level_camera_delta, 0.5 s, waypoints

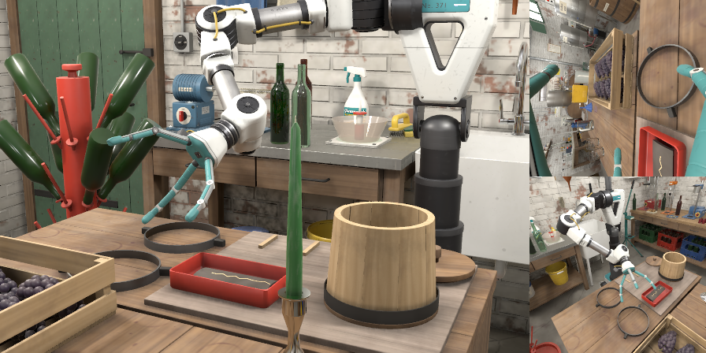R -230 312 1149, -66 45 -60, 52 85 6, 175, tips 0 -118 185, 102 59 184, -103 59 184. Base. Camera 1270, 0 23 97, 100 0 0

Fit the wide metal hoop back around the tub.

R438541512515486531500i500500500m500500500 B500500500
